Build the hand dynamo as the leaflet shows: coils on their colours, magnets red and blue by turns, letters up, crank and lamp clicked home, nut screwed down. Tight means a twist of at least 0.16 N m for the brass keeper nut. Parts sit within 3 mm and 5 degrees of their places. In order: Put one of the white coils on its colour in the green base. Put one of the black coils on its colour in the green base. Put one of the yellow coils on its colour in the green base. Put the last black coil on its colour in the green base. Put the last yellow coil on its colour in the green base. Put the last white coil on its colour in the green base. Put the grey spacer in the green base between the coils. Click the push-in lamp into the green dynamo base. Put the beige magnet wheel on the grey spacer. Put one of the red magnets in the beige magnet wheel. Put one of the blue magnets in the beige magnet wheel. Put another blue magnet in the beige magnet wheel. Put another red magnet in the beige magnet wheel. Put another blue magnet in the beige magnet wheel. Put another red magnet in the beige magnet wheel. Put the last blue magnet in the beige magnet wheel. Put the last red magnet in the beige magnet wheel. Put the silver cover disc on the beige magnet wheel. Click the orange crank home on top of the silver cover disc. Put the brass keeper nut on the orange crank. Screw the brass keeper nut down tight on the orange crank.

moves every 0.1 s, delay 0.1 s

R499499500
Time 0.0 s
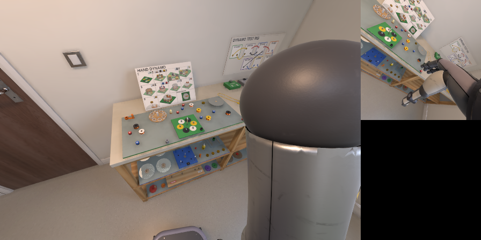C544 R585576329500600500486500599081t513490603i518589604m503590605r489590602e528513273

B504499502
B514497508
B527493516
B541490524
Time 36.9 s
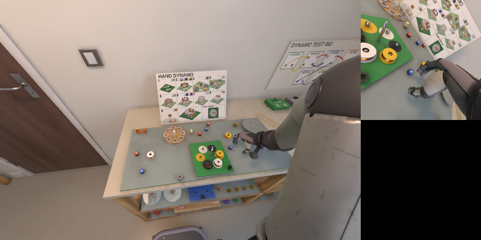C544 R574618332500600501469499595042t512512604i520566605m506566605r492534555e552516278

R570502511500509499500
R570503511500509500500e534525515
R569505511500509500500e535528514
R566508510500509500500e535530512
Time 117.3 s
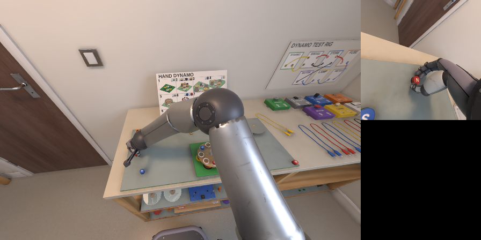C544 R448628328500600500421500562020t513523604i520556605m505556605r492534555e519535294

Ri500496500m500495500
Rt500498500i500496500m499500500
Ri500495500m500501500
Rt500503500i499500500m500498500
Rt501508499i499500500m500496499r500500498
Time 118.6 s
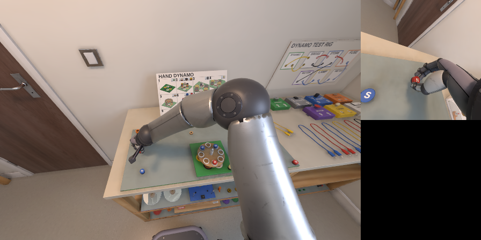C544 R457620328500600500422500562015t513525604i520551605m505552605r492534551e529528292

R569487493t500507498i499497499r500500499
R570491493t500508498
R570493494m500495498r500500499e567498482
R570495494500501499500e571505481
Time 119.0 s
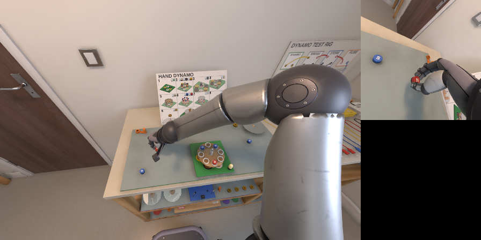C544 R478615327499600500422499563014t513525604i520551605m505552606r492535550e547522287

R570497494
R570499494
R569501494
R567504494e577540468
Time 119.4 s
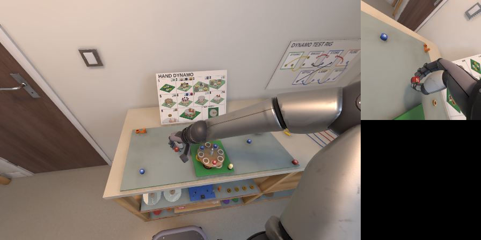C544 R500613326500600501423499563014t513525604i520551605m505552606r492535549e570524281

R563507494e576555466
R550510494499500499500e563558471
R535511496e546552479
R519508497
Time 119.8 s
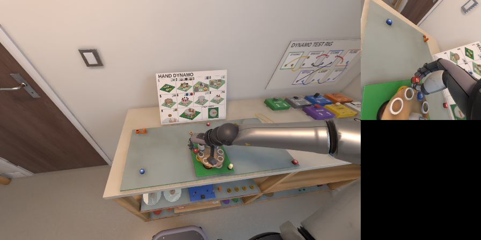C544 R521615324499600501423499563014t513525604i520551605m505552606r492535549e593538271

hold
R503502500
hold
R500500500500501500500
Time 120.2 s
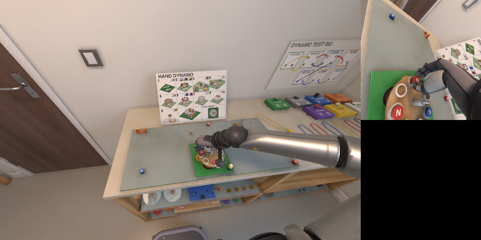C544 R526617323500600500423500563014t513525604i520551605m505552606r492535549e600547268

hold
hold
hold
hold
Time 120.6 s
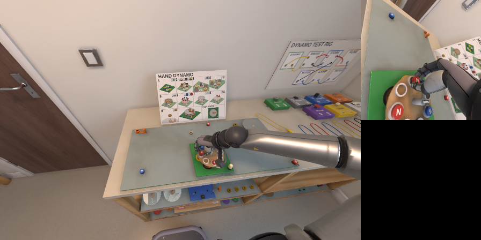C544 R526617324500600500423500564014t513525604i520551605m505552606r492535549e600547268

hold
hold
R499499501
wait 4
R499500500502500499500
R498502499505500498500
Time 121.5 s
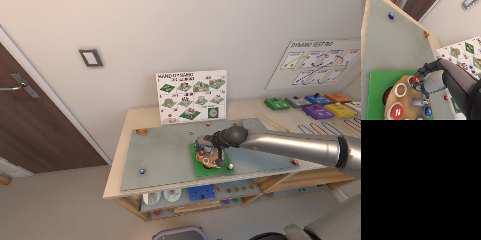C544 R526617324500600500423500564014t513525604i520551605m505552606r492535549e600547268

R498503498506500498500
R498505498
R499506499t501507498i500498500r500501499
R499506499t500503499i500499500m500498499
